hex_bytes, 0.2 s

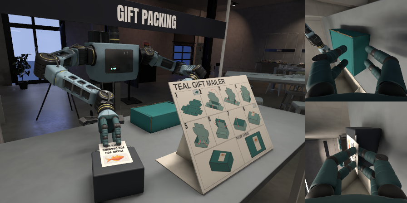R -110 270 507, 31 34 -89, -12 94 32, 0, tips 19 -5 130, 19 5 130, -19 5 130, -19 -6 130. L 149 250 1041, -61 62 -50, 48 79 39, 38, tips 18 27 131, 19 -27 131, -19 -27 131, -19 27 131. Base. Camera 349, 1 26 97, 100 -3 0

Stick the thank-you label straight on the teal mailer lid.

800800800800800800FFF80181E7D58007C67AB8007CE7A98008357AF800800800800800800A8D800800800800800800800800800800800800800800800
